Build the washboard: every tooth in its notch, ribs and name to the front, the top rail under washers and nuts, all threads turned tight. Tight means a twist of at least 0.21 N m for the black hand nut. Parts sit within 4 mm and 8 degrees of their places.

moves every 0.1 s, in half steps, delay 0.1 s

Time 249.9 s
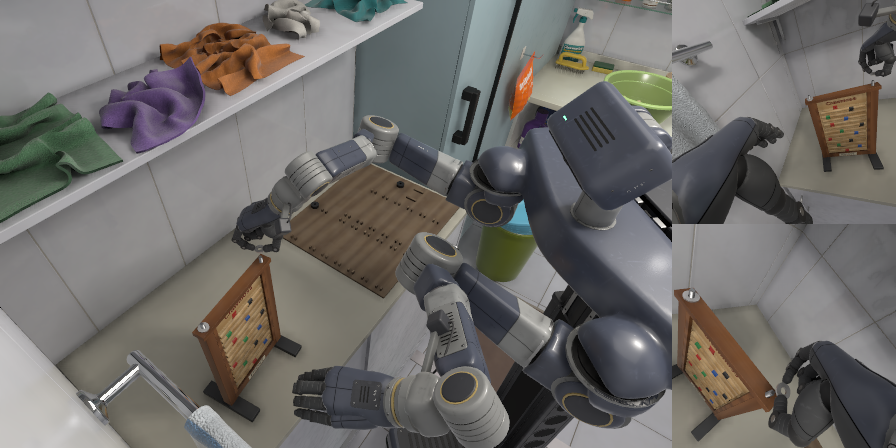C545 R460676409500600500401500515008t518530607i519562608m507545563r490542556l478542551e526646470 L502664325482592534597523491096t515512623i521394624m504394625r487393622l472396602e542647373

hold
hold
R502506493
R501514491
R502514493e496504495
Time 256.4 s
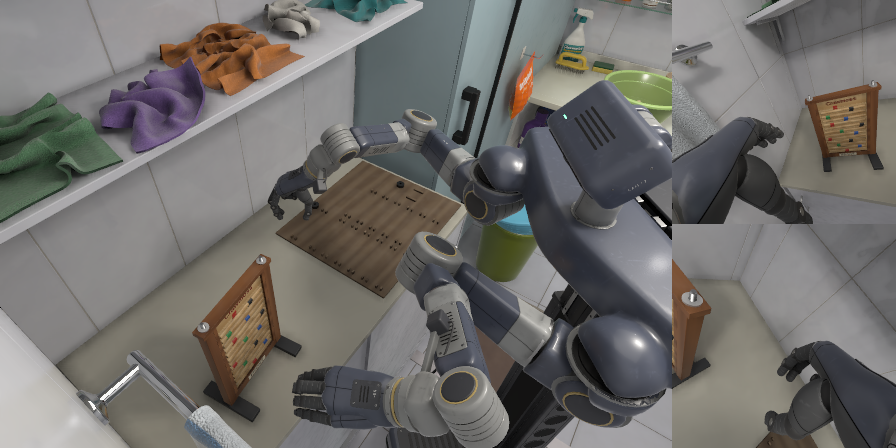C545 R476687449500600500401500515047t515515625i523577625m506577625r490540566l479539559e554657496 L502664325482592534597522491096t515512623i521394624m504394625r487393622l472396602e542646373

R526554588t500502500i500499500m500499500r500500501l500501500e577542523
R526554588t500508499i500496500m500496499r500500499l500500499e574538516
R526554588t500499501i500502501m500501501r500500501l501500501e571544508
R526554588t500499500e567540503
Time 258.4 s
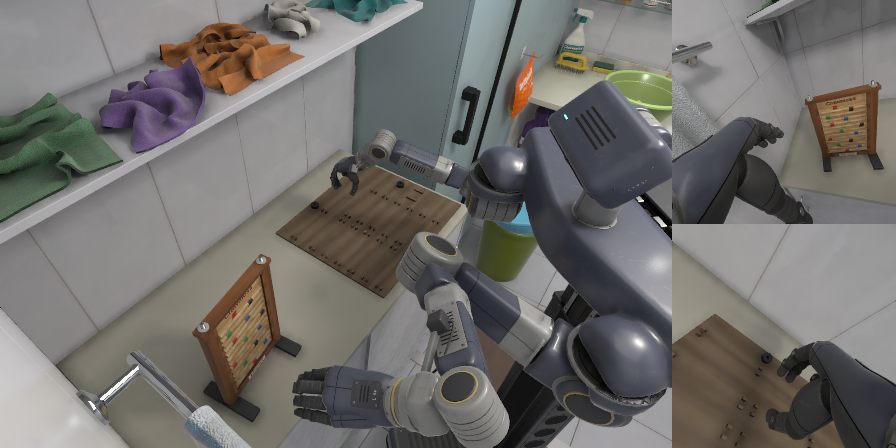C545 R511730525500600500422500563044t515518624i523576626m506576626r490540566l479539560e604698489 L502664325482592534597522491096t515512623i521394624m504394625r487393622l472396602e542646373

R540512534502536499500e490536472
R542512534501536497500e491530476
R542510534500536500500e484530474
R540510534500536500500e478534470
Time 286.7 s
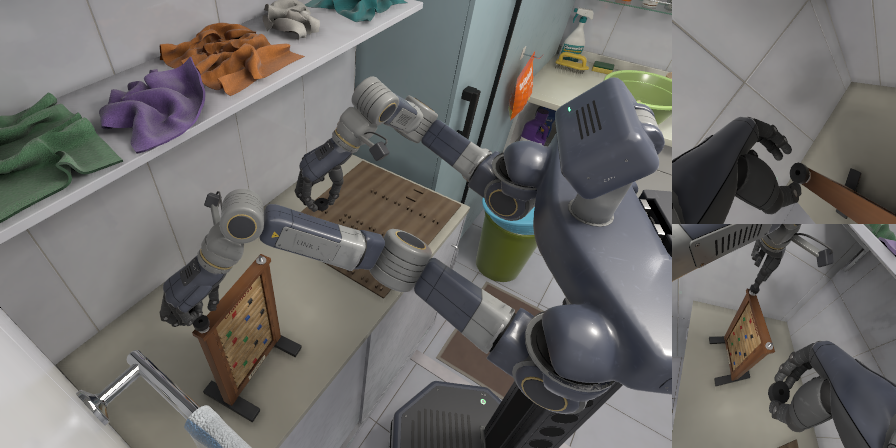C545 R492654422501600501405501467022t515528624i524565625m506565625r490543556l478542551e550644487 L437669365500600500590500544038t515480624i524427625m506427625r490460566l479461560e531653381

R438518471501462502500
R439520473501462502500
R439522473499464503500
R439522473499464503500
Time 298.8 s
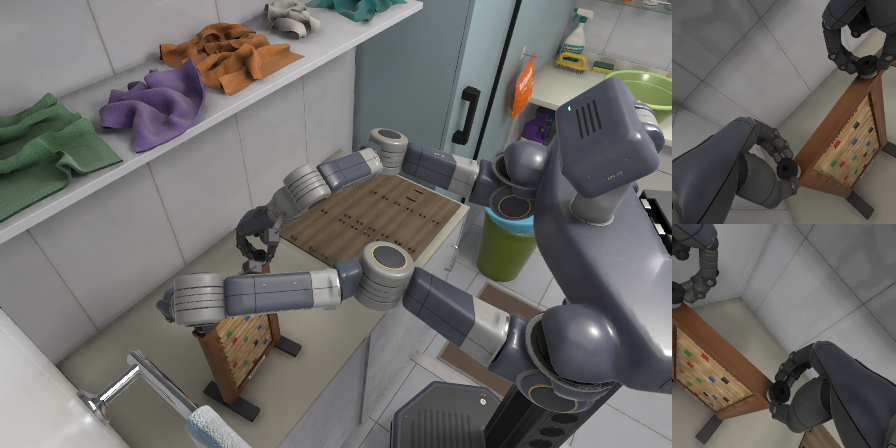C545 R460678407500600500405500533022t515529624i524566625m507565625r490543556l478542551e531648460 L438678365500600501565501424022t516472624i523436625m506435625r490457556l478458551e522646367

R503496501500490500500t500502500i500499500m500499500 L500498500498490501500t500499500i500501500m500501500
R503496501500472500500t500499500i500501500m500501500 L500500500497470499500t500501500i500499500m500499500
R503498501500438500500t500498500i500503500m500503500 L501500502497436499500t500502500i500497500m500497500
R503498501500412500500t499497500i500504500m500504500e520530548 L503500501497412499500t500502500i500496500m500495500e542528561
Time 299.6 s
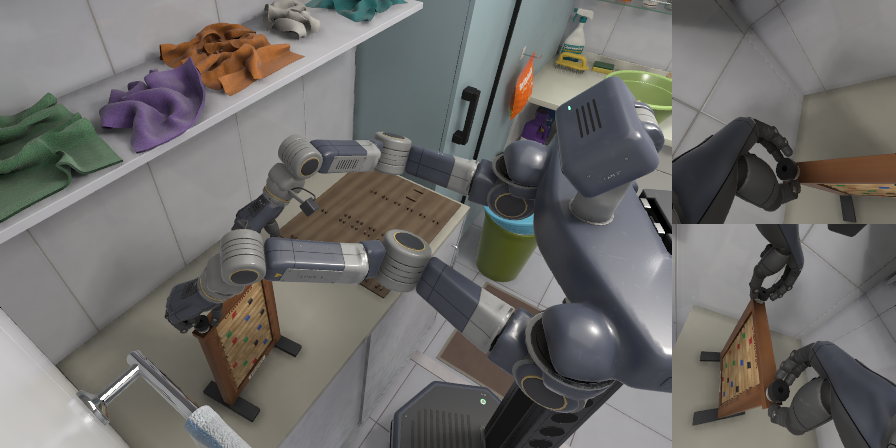C545 R461678408500600500411500455031t515524624i524570625m507571625r490543556l478542551e535656470 L437678365500600501600500495032t515477625i524431625m506430625r490457556l478458551e532654382

R501500496500400500500r500497503 L501500497498402501500i500498500r500501505l501503505
R501498497499416503500r500500505l501498504e474482448 L501496497499418503500r500501503
R503498497499454503500l500499503 L502498495499454503500r500499505l500500505
Rr500500503l501497504 L505498496500486500500r500501505
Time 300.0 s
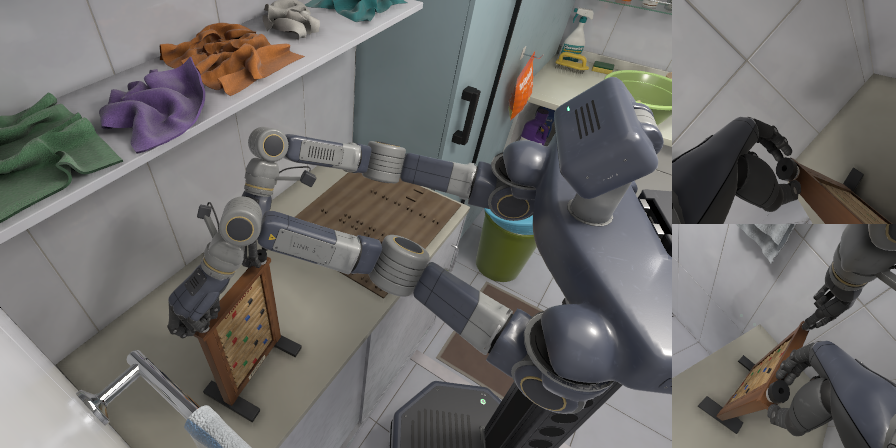C545 R460678407500600499465499406033t515523624i524571625m507571626r490540561l478541555e531657462 L437678365500600499577501563033t515477625i524429625m506429625r490459561l479461555e532657381

R506498500r500500502
Rr500500502l501499503 Lr500500502l501500502
Rr500500502 Lr500500501
Rr500500502
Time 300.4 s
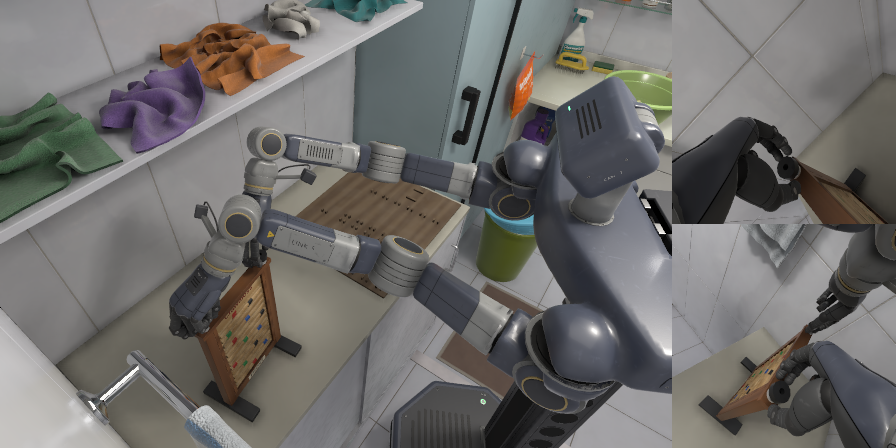C545 R460678407500600499467499405033t515523624i524571625m507571626r490540564l479539559e531656461 L437678365500600499576500565034t515477625i524429625m506429625r490460565l478461559e531656381

R501500497
R501500497
hold
hold
Rt500503500i500498500m500497500 Lt500497500i500502500m500503500
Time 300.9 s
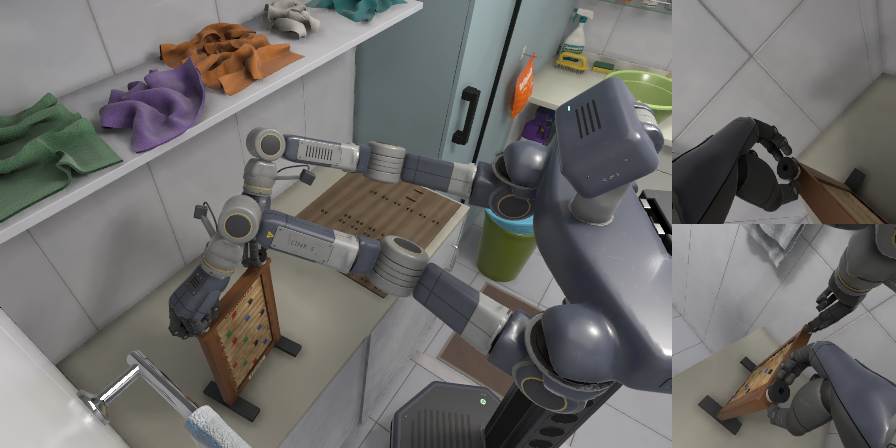C545 R460678407500600500467500406033t515523624i524571625m507571626r490540566l479539560e531656461 L437678365500600500576500565034t515477625i524429625m506429625r490460566l479461560e531656381

Rt500505500i500496500m500494500 Lt500494500i500504500m500505500
Rt500505500i500496500 Lm500505500
R504500499502502499500t500505500i500496500m500495500 Lt500495500i500504500m500505500
Rt500501500i499500500m500499499 L504500499500502500500t500500499i500504501m500501500
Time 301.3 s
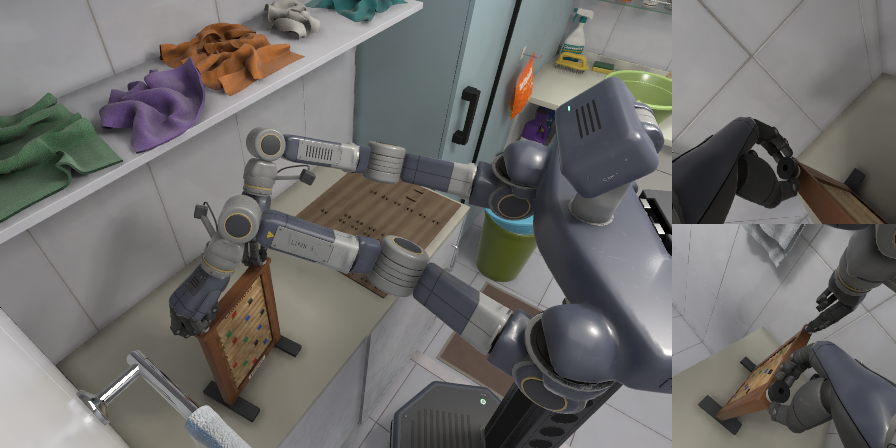C545 R460678407500600500467500406026t515527624i524568625m507567626r490540566l479539560e531656461 L437678365500600500576500565026t515473625i524432625m506433626r490460566l479461560e531656381

R504498499500504500500t501508498i499497499m499496498r500500499l500500499 L504500499500504500500t500492498i500502500m500504499r500500499l500500499
R504498499500506500500t502515495i499494498m499492496r500500497l500500497 L502500499500506500500t501485495i499504498m500507497r500500497l500500497
R502500499500514500500t502519494i499491498m499490497 L502498499502514499500t501481494i499506497m500509496
R502498499500548500500m500491497r500500497l501500497 L504498499502548499500t501483495m500508497r500500497l501500497
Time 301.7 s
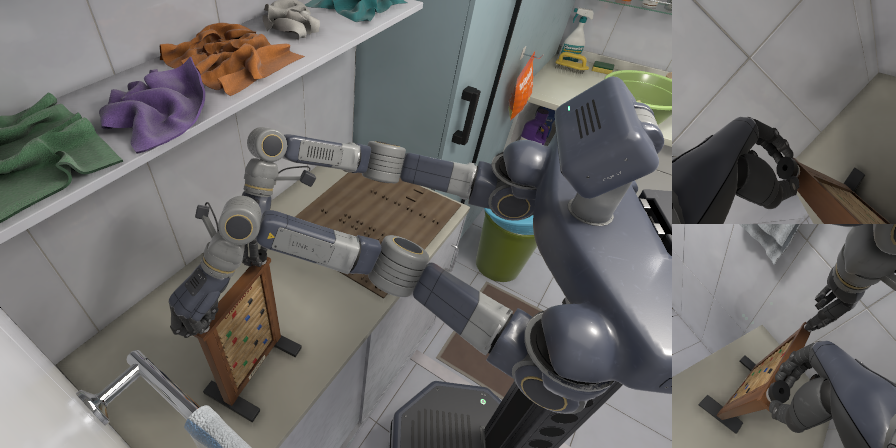C545 R460678407500600500464500407023t515529624i523567625m506566625r490540565l479539559e531656461 L437678365500600499578500563023t516472624i524434625m506434626r490460565l479461558e531657381

R504498499500582500500t502518494i499490497r500500497l501501497 L504498499501582502500t501482494i499507498m500509496r500500497l501499498
R504498499501596502500e519494540 L504498499501596502500l501499498e501484504
R504498499500600500500t503517495i499491498r500500497l500500498 L502498499500600500500r500500497l500500498
R501498497500600500500r500501497l500500498e499464498 L501498497500600500500t500485496i499505499m500508497l500500498
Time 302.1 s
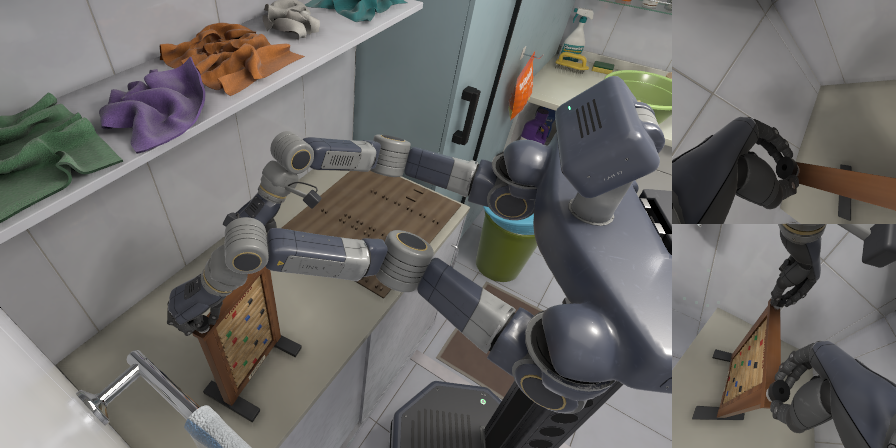C545 R460678407500600501423500437021t514530624i524566625m506564625r490540561l479540555e535658469 L438678365501600500599499516021t516471624i523435625m506434625r490460561l479460555e534656383

R501498497500600500500 L501498497501600502500t500487497i500504499m500507498r500499497l500500498
R501498497500600500500 L500498500501600502500t500484496i500505499l500499498e449464431
R501498497500594500500t503515496i498492498m500494498r500501498l500501498e475470439 L500498500501594502500t500482494m500508497r500499498
R499498498500560500500t503514496i499493498 L502496499501560502500t501480494r499499498l500499499
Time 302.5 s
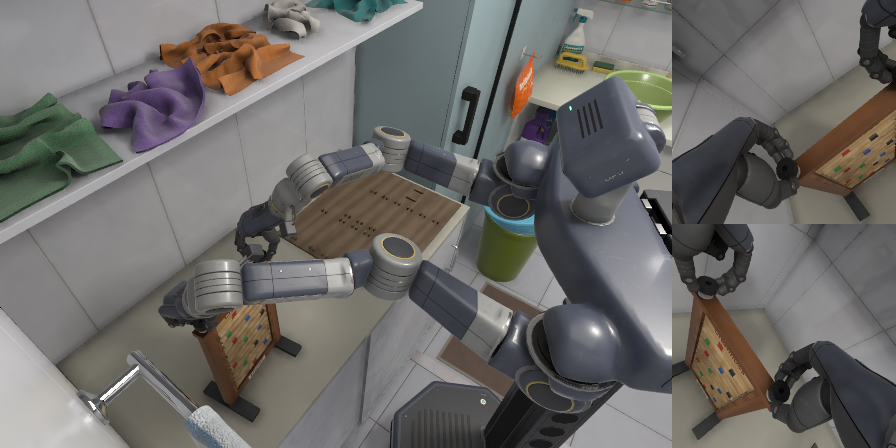C545 R460678407500600500401500516021t514529624i524566625m506564625r490541558l479540553e533650465 L437678365500600500578500437022t516472624i524436625m506435625r490459558l479460552e526648374

Rt503513496 Lt500482495l500499499
Ri499495498m500495498r499501499l500501499 Lr499499499
Rt504513497 Lt500486496i499504499m500507497r500499499
Rt503510498i499496499m500497499 L503498501t500489497i499503499m500506498
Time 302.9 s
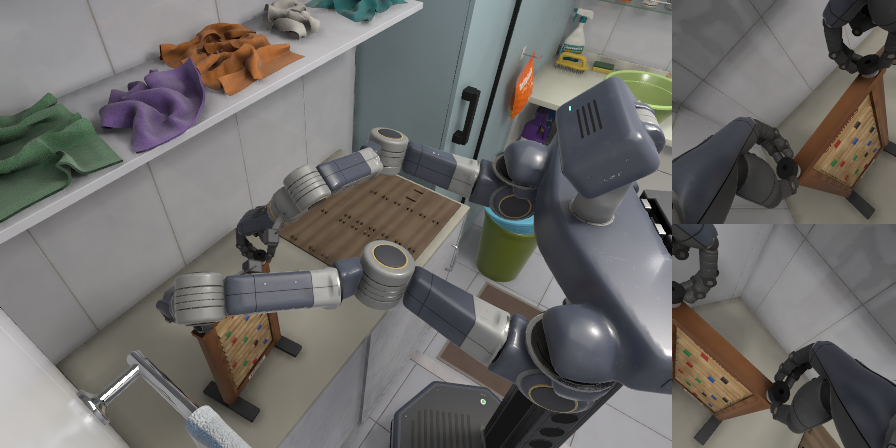C545 R460678407500600501405500533021t513529624i524566625m506564625r490542556l478541551e531648460 L437678365500600500565501424021t515471624i524435625m506434625r490458556l478458551e522646367

R502498499498492501500t501503500i500498500m500499500r501500500 L503498501500492500500t500496499i500501499m500502499
R503498501498480501500t500499500i501500500m500501500l500499500 L503498501499480498500t500501500i500499500m500499500r500501500
R503500501500448500500t500498500i500502500m500502500e512516534 L503500501497448499500t500502500i500498500m500498500
R502500499500418500500t499498499i500504500m500504500 L503500501497416499500t501502499i500496500m500496500
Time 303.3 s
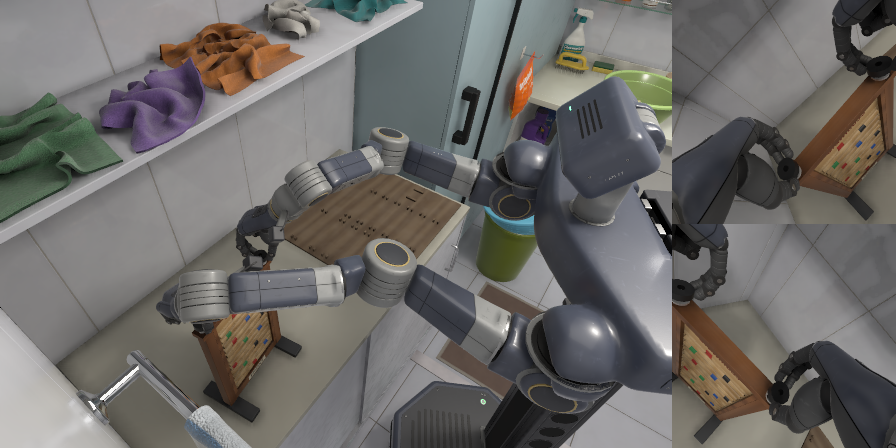C545 R460678407500600500402500521024t514526625i524566625m506565625r491542556l478541551e532649462 L437678365500600500574500433025t515474625i524435625m506434625r490458556l478458551e523646369

R503500503499404498500t499497499i500505500m500504500e520532542 L503500503500402500500t501503500i500495500m500496500
R503500503500400500500i500502500 L503500503500400500500i500497500
R502498499498400501500t500498500i500501500m500503500r499499502l501500501 L504500499497400499500t500501500
R501498497498402501500t501499500r499499504l501499505 L503500497497400499500t500501500r500501502l500501503e511526513
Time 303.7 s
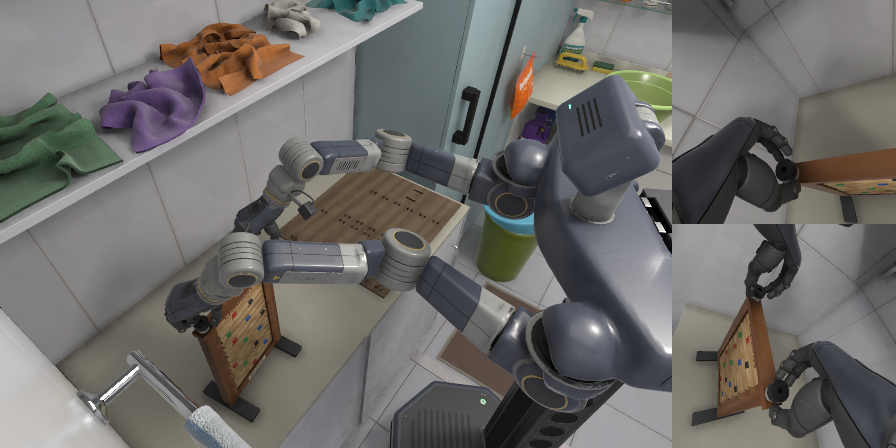C545 R460678408501600501409501459031t513523624i524570625m506569625r491542556l478541551e535655470 L437678366500600501599500489032t516476624i524430625m506430625r490459556l478458551e532653381

R501500497500402500500i500501500 L501498496498400501500t499501500i500499501r500501506
R503498497500408500500m500501500r500499506l500499503 L501498497499408503500r500501505l501502506
R503498497499442503500l500500502 L502500495499442503500
R503498497499478503500r500500504l500500502 Lr500500502l501501504
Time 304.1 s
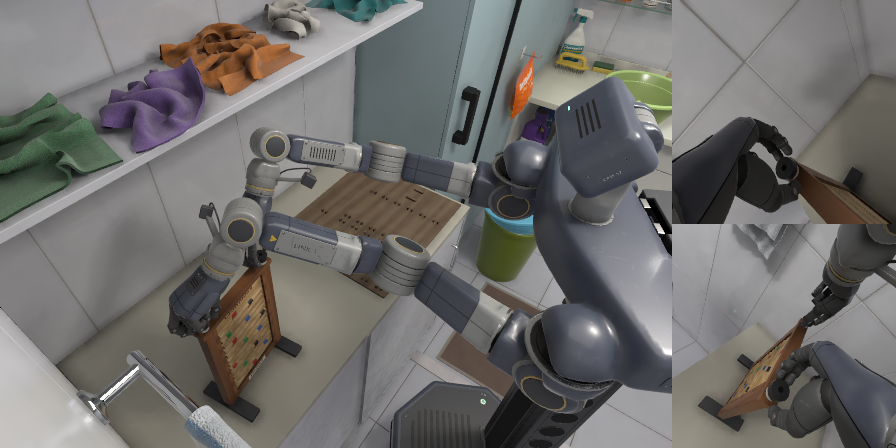C545 R460678408501600500458500409034t514522624i524571625m506571625r490541561l479540555e532657462 L437678366500600500581500558033t515477624i524429625m506429625r490460561l478460555e532657382

Rr500500502 L506496498r500500502l500500502
Rr500500502l500500502 L504496501502500499500r500500502l500500502
Lr500500502
L501500497500500500500r500500502
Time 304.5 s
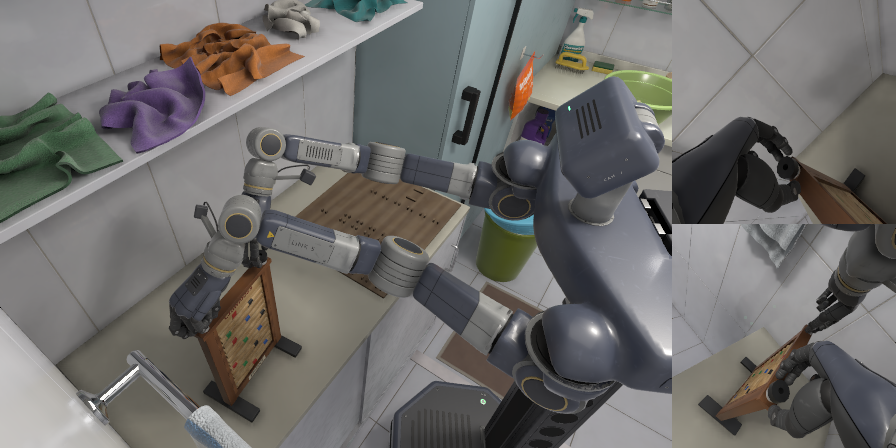C545 R460678407500600499467499405034t514522624i524571625m506571625r490540565l478540558e531657460 L437678365500600500576500565033t515478624i524429626m506429625r490460564l479461559e531657381

Rl501500501 Lr500500502
hold
hold
R506498498 L506498498
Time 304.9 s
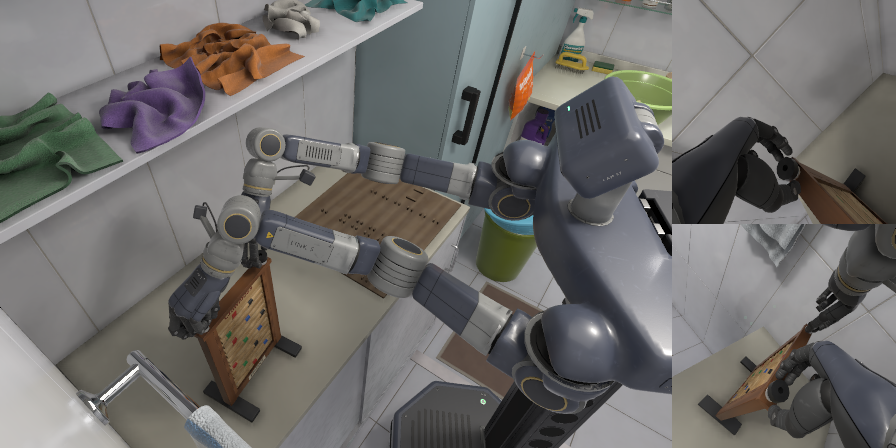C545 R460678407500600500467500406034t514522624i524571625m506571625r490540566l479540559e531656460 L437678365500600500576500565033t515478624i524429626m506429625r490460566l479461560e531657381

hold
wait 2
Rt501504500i500496500m500495500 Lt500495500i500506500m500505500
hold
R505498496m500495500 Li500506500m500505500
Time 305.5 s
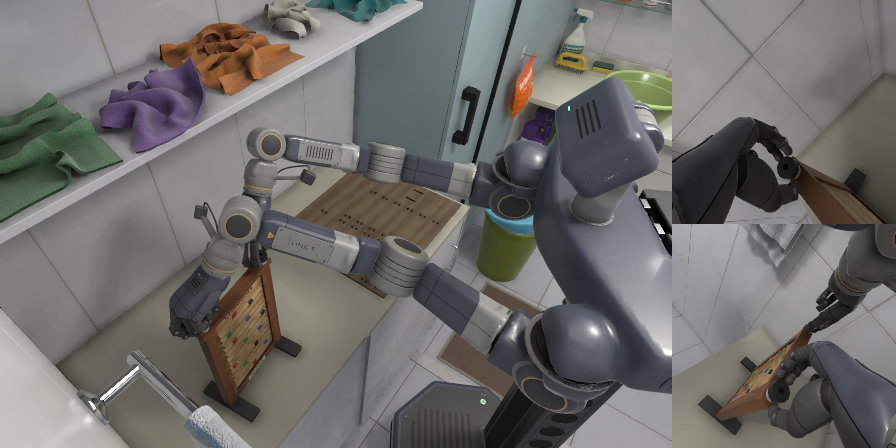C545 R460678407500600500467500406032t514523624i524570625m506570625r490540566l479540559e531657460 L437678365500600500576500565032t515477624i524430626m506430625r490460566l479461560e531657381

R505498496502502499500t500502501i500496500m500496500 L504498499500502500500i500501500m499500500
R504500499502504499500t500502501 L504498499500504500500t500494499i499504499m500503499r500500499l500500499
R504500499500504500500t500503500m500501500 L504498499500504500500t501486496i499508497m500506497r500500497l500500497
R504500501500506500500t501504499i499499500m500498499 L504498499500506500500t502481494i498511497m500509497l501500497
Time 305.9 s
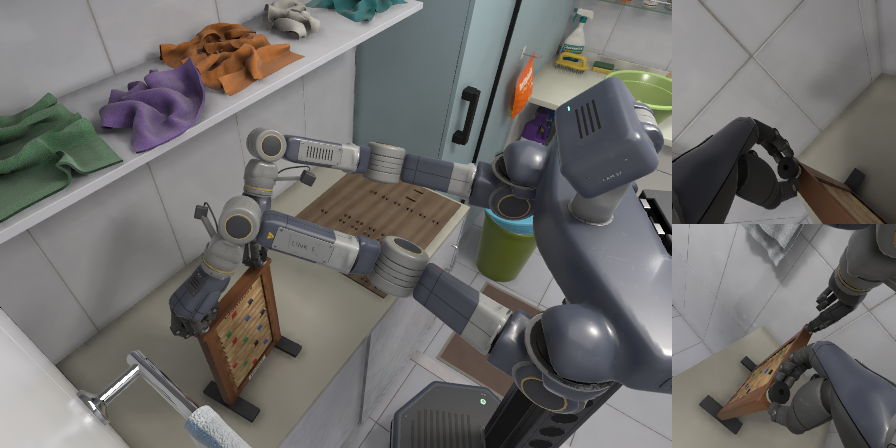C545 R460678407500600500466500406025t515526625i524566625m506565625r490540566l479540559e531656460 L437678365500600500577500564025t515473624i524434626m506433625r490460566l479461559e531657381

R504500501500514500500t501511497i499496499m500494498r500500498l500500499e502496512 L504498499500514500500t501485496i499508498m500507498r500500497
R502500499500546500500t502515496i498493498m500491497r500500497l500500497 L502498499502548499500t501485496i499509498m500508498r500500497l501499498e511496513
R502498499501582502500t502516496i499492498m500491497 L502498499502582499500t500485496l500500498
R504498499501598502500t502516495r500500497 L504498501500596500500r500500497l500500498
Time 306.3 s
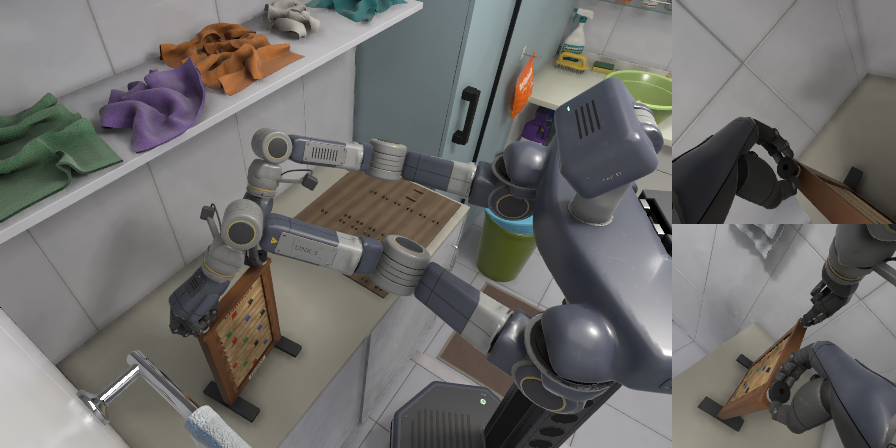C545 R460678407501600500450501413022t515528624i524565625m506564625r490540564l479540558e533657465 L437678365501600500587499549022t516472624i524435625m506435625r490460562l479460556e533657383

R504498499500600500500t502517495i499491498m499490497r500500497l501501498 L504498501499600503500r500500497l500500498
R504498499500600500500l501501498 L502500499501600502500t501486496m499507497l500499498e469464467
R504498499498600501500t503515496m499491497r500500497l500501498 L502498499500600500500t501488497i499507498m499506498r500499498l500499498
R501500497498600501500t502514497i498492498l500500498e482458456 L502498499500598500500t501492498i499503499m500503499r500499498l500499498
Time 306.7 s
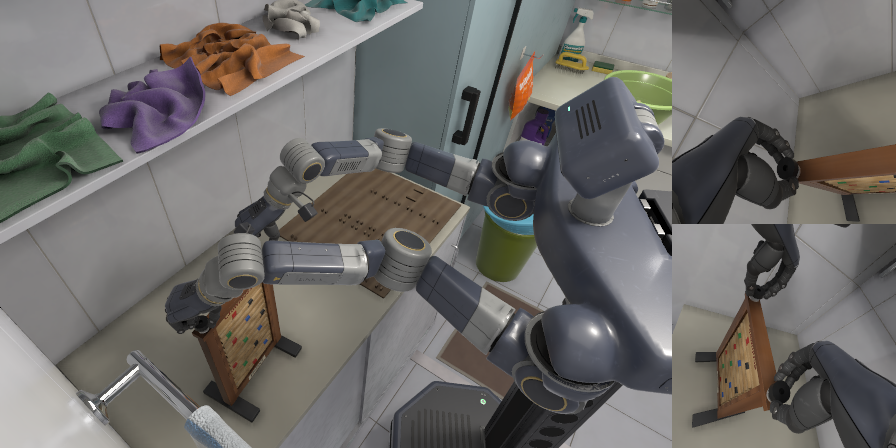C545 R460678407500600501408501461021t514529624i524565625m506564625r490540561l479540555e535653470 L437678365500600500599500487022t515472624i524436626m507434625r490460559l479460554e531651380

R502498499500594500500t502512497m500492497r500501497l500500498 L502498499501590502500t501493498
R502498499500558500500t502512497i499494498m500494498l500501498 L504498499501556502500t501492498r499499499l500499499
R502498499500520500500t502510497i500495498m500495498 Lt500491498m500502499
Rt503510498i500496499r499501499l500501499 L505498502500502500500t499490498i499505499m500503499r500498499
